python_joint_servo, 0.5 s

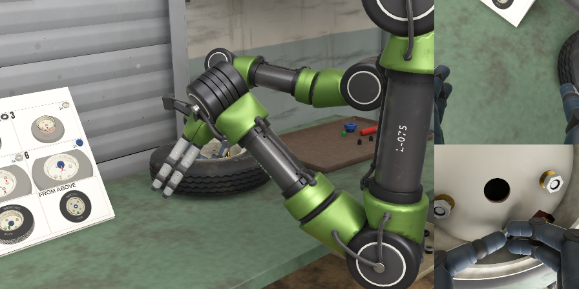R joints -20 50 51 22 -75 165, 687 67 53, -29 10 -95, -76 -63 16, 1, tips 0 -10 129, 12 9 130, -12 8 130. L joints 24 -2 140 48 -93 106, 499 298 152, 58 10 -81, 43 -88 20, 126, tips 0 75 146, 12 -74 146, -12 -74 146. Torso joints 587. Base. Camera -339 933 505, 72 -63 -29, -67 -75 -4
right.servo_j([-0.344, 0.864, 0.885, 0.388, -1.307, 2.888])
right.gripper.move(0.001)
right.move_thumb(0.000, -0.010, 0.129)
right.move_index(0.012, 0.009, 0.130)
right.move_middle(-0.012, 0.008, 0.130)
left.servo_j([0.425, -0.041, 2.439, 0.840, -1.624, 1.842])
left.gripper.move(0.126)
left.move_thumb(0.000, 0.075, 0.146)
left.move_index(0.012, -0.074, 0.146)
left.move_middle(-0.012, -0.074, 0.146)
torso.move(0.587)
base.move(0.000, 0.000, 0.000)

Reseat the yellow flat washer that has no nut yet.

right.servo_j([-0.345, 0.863, 0.924, 0.384, -1.341, 2.904])
right.gripper.move(0.000)
right.move_thumb(0.000, -0.009, 0.129)
right.move_index(0.012, 0.008, 0.130)
right.move_middle(-0.012, 0.007, 0.130)
left.move_thumb(0.000, 0.074, 0.146)
left.move_middle(-0.012, -0.073, 0.147)
